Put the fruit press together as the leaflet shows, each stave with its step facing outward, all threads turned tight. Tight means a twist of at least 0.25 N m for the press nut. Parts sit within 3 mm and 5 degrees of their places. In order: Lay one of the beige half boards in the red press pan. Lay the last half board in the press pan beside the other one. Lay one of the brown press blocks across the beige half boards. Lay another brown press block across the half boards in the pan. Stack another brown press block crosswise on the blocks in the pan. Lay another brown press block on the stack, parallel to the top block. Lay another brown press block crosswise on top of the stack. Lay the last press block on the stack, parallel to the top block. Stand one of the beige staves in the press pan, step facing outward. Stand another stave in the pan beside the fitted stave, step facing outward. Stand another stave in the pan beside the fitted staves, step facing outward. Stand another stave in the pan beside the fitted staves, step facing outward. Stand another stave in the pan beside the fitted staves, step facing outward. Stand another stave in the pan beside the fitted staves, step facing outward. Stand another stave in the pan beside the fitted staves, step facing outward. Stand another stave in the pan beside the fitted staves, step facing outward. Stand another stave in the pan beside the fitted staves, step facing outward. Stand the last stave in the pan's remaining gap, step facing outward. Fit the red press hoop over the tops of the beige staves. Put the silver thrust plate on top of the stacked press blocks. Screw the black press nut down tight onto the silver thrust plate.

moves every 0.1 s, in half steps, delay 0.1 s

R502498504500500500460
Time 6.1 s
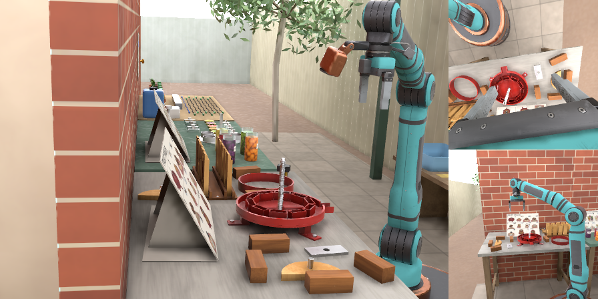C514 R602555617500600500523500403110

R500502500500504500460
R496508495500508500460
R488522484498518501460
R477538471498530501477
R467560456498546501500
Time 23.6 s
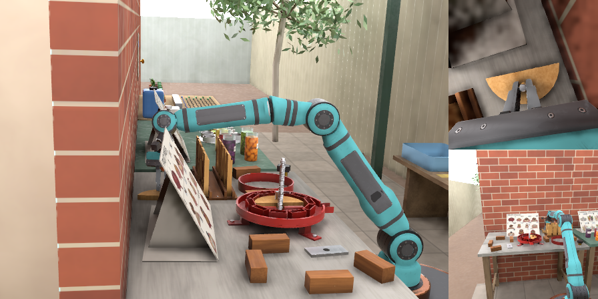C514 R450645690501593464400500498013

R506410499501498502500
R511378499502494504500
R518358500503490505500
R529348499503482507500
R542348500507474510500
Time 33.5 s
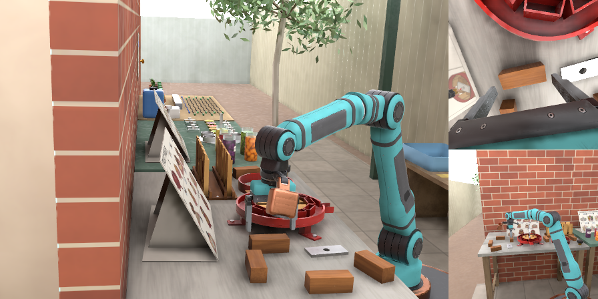C514 R535637589500600500598500519110

R500520500
R500534500
R501540502
R503538501
R504532503
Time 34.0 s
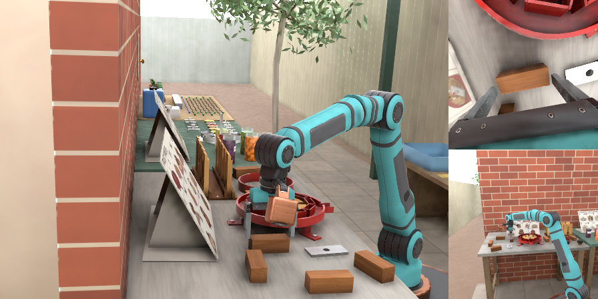C514 R534644589500600500598500519110

R503520501
R501508502498502501460
R501502502498502501460
R502498504500500500460
R502498504500500500490
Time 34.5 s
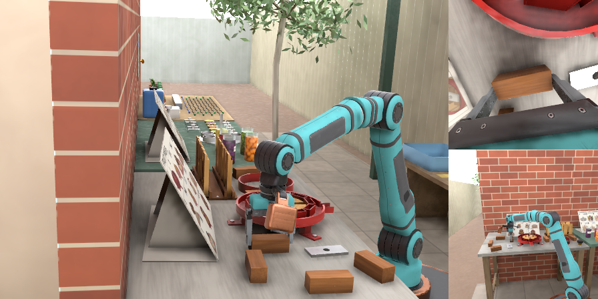C514 R535646589500600500598500519103

R501496502500500500490
R501486502500500500490
R502470504
R506440508500496500500
R510412515498490501500
R523392533498474501500
R534390552500458500500
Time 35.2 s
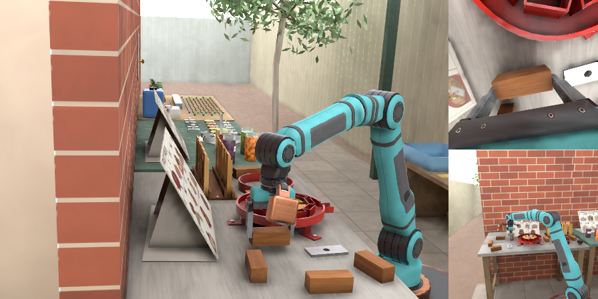C514 R535637590500600500598500522103

R549404574501440502500
R558426587500428500500
R563452594500422500500
R565470597502420499500
R565486597502420499500
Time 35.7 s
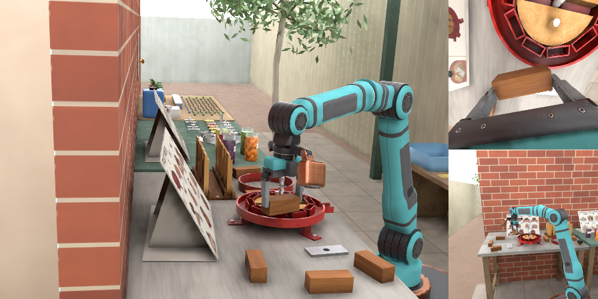C514 R544622603500600499581501558103

R564494600502418499500
R560502602500418500500
R558504601500418500500
R550510603502420499500
R541514602502422499500
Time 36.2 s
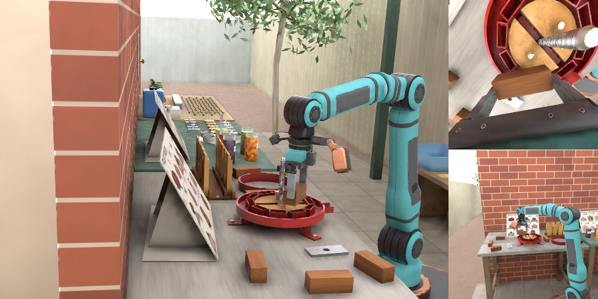C514 R557621626500600499530501595103

R518520596502430499500
R499524585500442500500
R482522560500460500500
R476518538501478502500
R480510519
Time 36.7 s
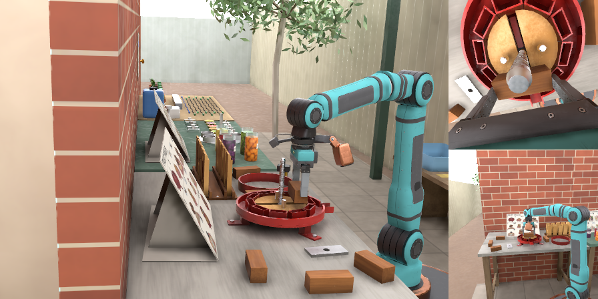C514 R559626642500600499489501599103

R491504509
hold
R502496504500500500500
hold
hold
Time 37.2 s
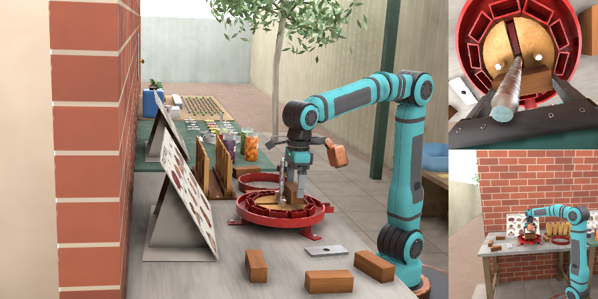C514 R557627644500600500485500599103

R500506500
R498512501
R498518501
R498514501
R501508502
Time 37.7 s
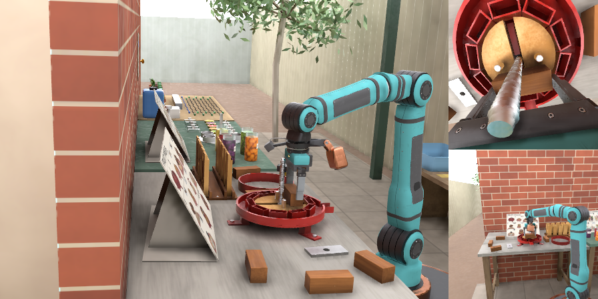C514 R556630644500600500485500599103

R501502502
hold
hold
R501498502500498500510
hold
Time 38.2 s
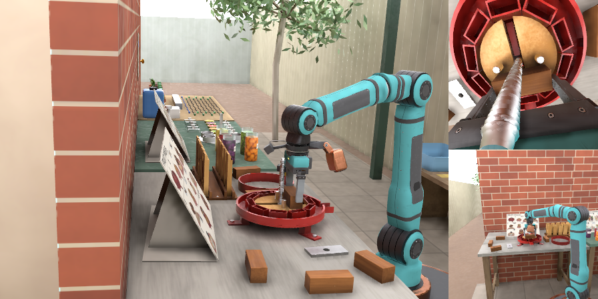C514 R556631644500600500485500599110

hold
hold
R501490502
R501478502
R502458499501502502500
R505432496501504502500
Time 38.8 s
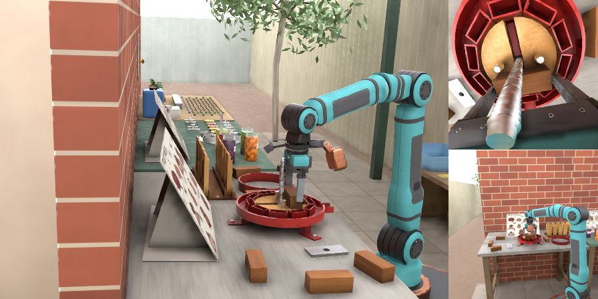C514 R556628643500600500484500599110

R515422480500512500500
R523426456500522500500
R539452425500534500500
R551480395500548500500
R561506375498556501500
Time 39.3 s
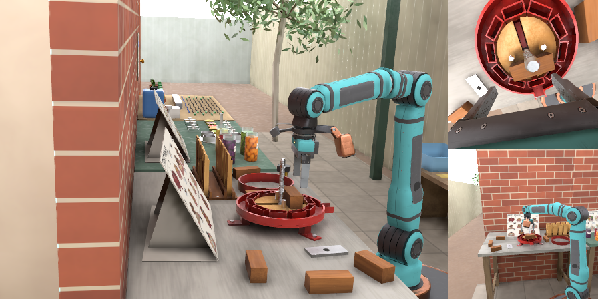C514 R561616633499600501502499600110

R563526365497562499500
R561538359497564499500
R552542355497564499500
R539544352497566499500
R527542349497566499500
